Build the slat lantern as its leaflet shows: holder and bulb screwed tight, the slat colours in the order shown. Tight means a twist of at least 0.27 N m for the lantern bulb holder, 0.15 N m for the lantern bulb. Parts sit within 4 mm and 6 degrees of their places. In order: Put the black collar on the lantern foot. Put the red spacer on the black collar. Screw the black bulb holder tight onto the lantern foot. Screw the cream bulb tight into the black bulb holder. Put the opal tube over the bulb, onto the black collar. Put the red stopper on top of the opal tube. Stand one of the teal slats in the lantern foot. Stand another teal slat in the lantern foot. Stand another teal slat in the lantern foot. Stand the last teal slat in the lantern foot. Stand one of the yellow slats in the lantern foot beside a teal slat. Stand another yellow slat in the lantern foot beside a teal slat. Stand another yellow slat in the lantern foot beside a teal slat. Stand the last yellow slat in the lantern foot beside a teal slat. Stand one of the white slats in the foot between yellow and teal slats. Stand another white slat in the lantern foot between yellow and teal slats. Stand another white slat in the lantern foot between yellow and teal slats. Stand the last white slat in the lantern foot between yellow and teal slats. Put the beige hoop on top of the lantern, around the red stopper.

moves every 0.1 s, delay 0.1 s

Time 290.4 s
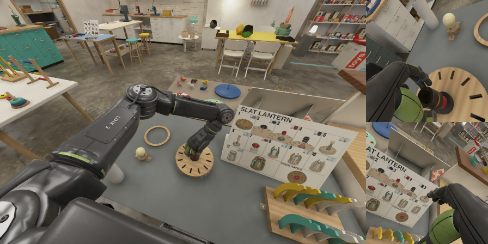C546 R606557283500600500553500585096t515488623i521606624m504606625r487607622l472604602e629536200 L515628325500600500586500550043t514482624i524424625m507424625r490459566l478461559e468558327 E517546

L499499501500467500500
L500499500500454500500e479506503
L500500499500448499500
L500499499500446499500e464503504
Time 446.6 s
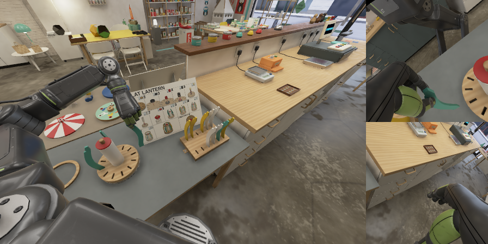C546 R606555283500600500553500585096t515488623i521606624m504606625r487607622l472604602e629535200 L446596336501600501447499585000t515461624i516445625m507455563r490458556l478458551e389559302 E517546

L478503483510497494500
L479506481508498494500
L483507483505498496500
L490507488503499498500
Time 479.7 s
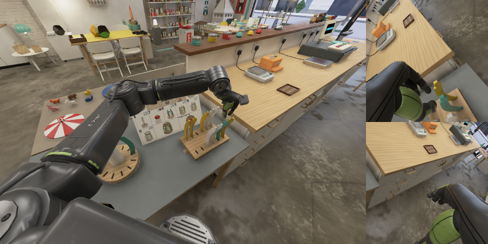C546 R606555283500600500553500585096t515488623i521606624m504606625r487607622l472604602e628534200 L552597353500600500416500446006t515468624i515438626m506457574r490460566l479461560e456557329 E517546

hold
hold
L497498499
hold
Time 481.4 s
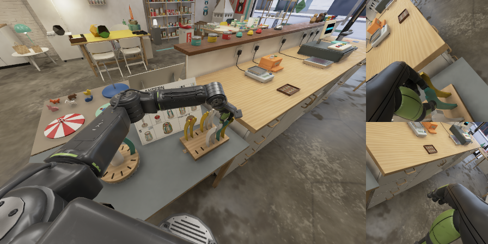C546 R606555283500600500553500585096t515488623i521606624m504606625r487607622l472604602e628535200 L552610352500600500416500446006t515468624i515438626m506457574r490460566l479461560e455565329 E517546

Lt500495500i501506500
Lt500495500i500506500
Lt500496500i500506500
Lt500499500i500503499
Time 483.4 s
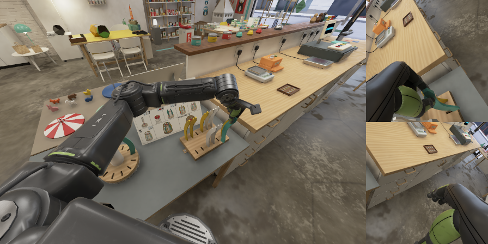C546 R606555283500600500553500585096t515488623i521606624m504606625r487607622l472604602e628535200 L557598343500600500421500438000t515462624i516446626m506456563r490459557l478460552e459558329 E517546

L484491460500468500500
L467490468500462500500
L453491479499459500500e499486500
L446492489499460500500e489472501
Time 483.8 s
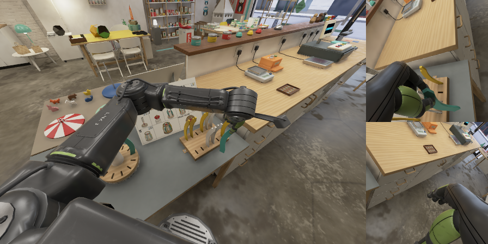C546 R606555283500600500553500585096t515488623i521606624m504606625r487607622l472604602e628534200 L548595328500600500460500408000t515462624i516446626m506455563r490458556l478459551e464555329 E517546

L442493497499462501500e483464500
L441495502499464501500e477461498
L441494505499467501500e472457495
L441495506499470501500e470457491
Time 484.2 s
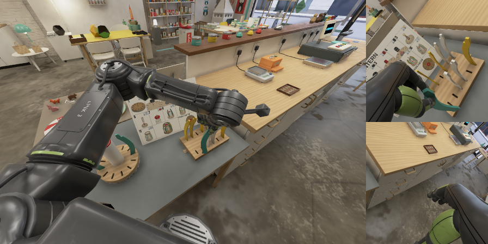C546 R606555283500600500553500585096t515488623i521606624m504606625r487607622l472604602e628534200 L521592327501600500519500402000t515462624i516446626m506455563r490458556l478459551e453536328 E517546

L442495508499472501500e467459488
L450496508499477500500e470468488
L463496506499484500500e478477489
L477498503499491501500e488485492
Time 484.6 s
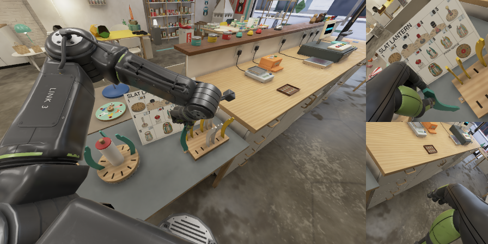C546 R606555283500600500553500585096t515488623i521606624m504606625r487607622l472604602e629535200 L502591331501600500548500412000t515462624i516446626m506455563r490458556l478459551e443525324 E517546

L490499500499496501500
hold
hold
hold
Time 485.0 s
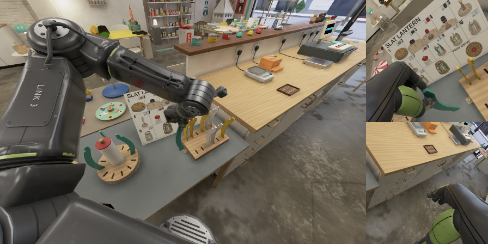C546 R606555283500600500553500585096t515488623i521606624m504606625r487607622l472604602e629535200 L499591331500600500553500415000t515462624i516446626m506455563r490458556l478459551e439521322 E517546

L498499500 B500499502
B500496508
B500491518
B500486528
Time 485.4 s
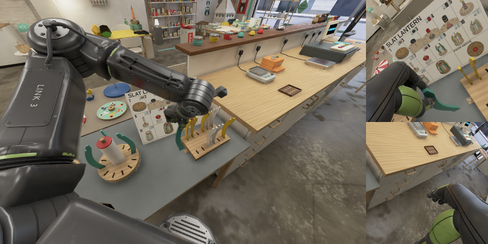C546 R606555283500600500553500585096t515488623i521606624m504606625r487607622l472604602e629535199 L499591331500600499553500415000t515462624i516446626m506455563r490458556l478459551e440521323 E517546

B500481536
B500477544
B500474552
B500470560
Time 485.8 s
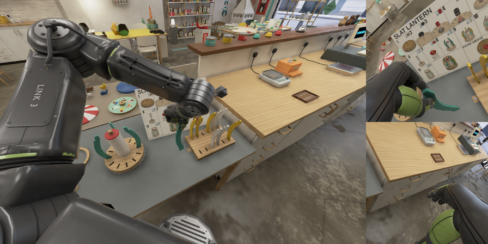C546 R606555283500600500553500585096t515488623i521606624m504606625r487607622l472604602e627535198 L499591331500600499553500415000t515462624i516446626m506455563r490458556l478459551e440521324 E517546

B501467566
B501465571
Lt503488496r500499500l500499500 B501463575
B501460578
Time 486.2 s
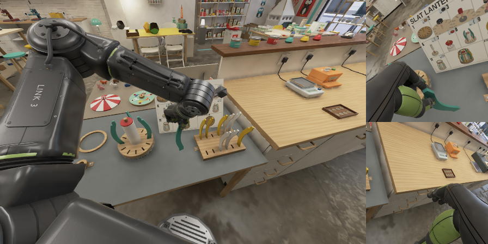C546 R606555283500600500553500585096t515488623i521606624m504606625r487607622l472604602e626535197 L499591331500600499553500415000t515462624i516446626m506455563r490458556l478459551e441521325 E517546

L499499499 B502459580
B502459581
B502459581
B501460580
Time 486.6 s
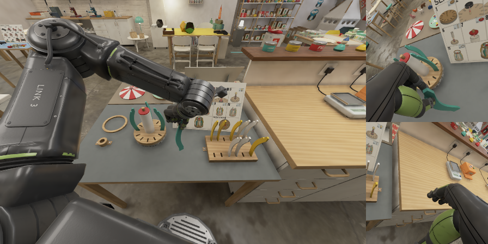C546 R606555283500600500553500585096t515488623i521606624m504606625r487607622l472604602e626535197 L499591331500600500553500415000t515462624i516446626m506455563r490457556l478458551e440521325 E517546

B501462578
B501463574
B501465569
B501468563
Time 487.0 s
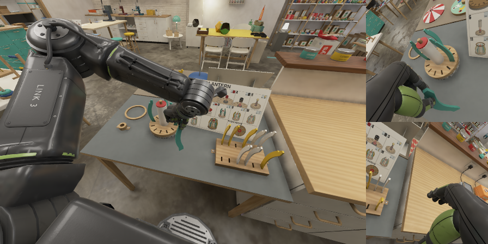C546 R606555283500600500553500585096t515488623i521606624m504606625r487607622l472604602e626534198 L498591331500600499553500415000t515462624i516446626m506455563r490457556l478458551e440521325 E517546

B501471557
B500475550
B500479543
B500483534
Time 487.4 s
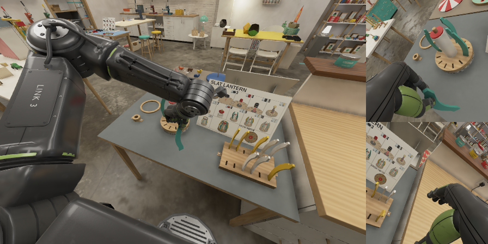C546 R606555283500600500553500585096t515488623i521606624m504606625r487607622l472604602e626534199 L498591331500600499553500415000t515462624i516446626m506455563r490457556l478458551e439521324 E517546

B500487525
B500492515
hold
hold
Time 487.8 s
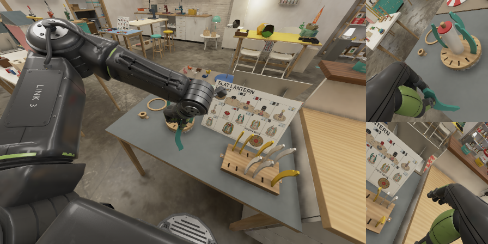C546 R605555283500600500553500585096t515488623i521606624m504606625r487607622l472604602e628534200 L498591331500600499553500415000t515462624i516446626m506455563r490457556l478458551e438521322 E517546

hold
hold
hold
hold
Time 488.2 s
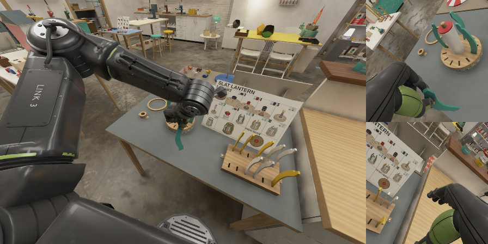C546 R606555283500600500553500585096t515488623i521606624m504606625r487607622l472604602e629534200 L499591331500600499553500415000t515462624i516446626m506455563r490457556l478458551e440521322 E517546

L495500507500498500500
L490501517500495500500
L484502529500492500500
L479503539501490500500
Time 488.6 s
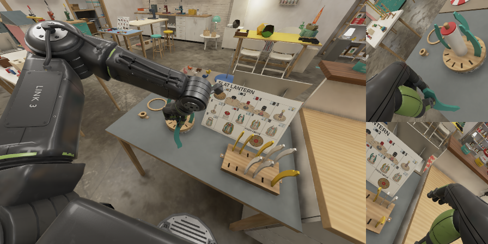C546 R606555283500600500553500585096t515488623i521606624m504606625r487607622l472604602e628535200 L496591336500600499557500418000t515462624i516446626m506455563r490457556l478458551e437522322 E517546

L477504545501487499500
L477503547501484499500
L478503546501481500500e501507503
L479502542501479500500e507506504
